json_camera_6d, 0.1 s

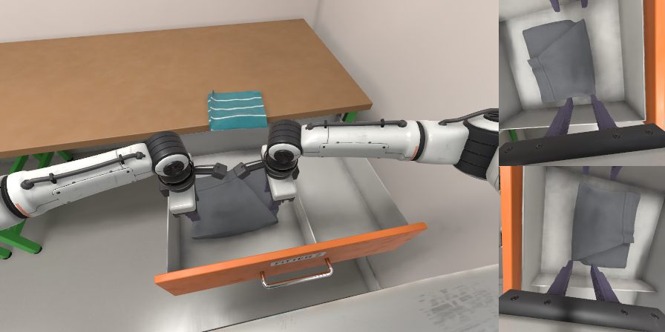R 60 87 638, -2 51 86, -18 -85 50, 44. L -146 112 618, -2 51 86, 18 84 -50, 44. Base. Head -11 53. Camera 1321, 0 -61 -80
{"right": {"position": [0.060, 0.087, 0.638], "rotation": [-0.984, 0.146, -0.105, -0.179, -0.847, 0.501], "gripper": 0.044}, "left": {"position": [-0.146, 0.112, 0.618], "rotation": [0.983, -0.145, 0.114, 0.183, 0.845, -0.502], "gripper": 0.044}, "base": [0.000, 0.000, 0.000], "head": [-0.200, 0.920]}

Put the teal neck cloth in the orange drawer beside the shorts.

{"right": {"position": [0.059, 0.076, 0.636], "rotation": [-0.984, 0.142, -0.110, -0.178, -0.856, 0.485], "gripper": 0.044}, "left": {"position": [-0.147, 0.100, 0.616], "rotation": [0.983, -0.142, 0.118, 0.182, 0.855, -0.486], "gripper": 0.044}, "base": [0.000, 0.000, 0.000], "head": [-0.199, 0.920]}
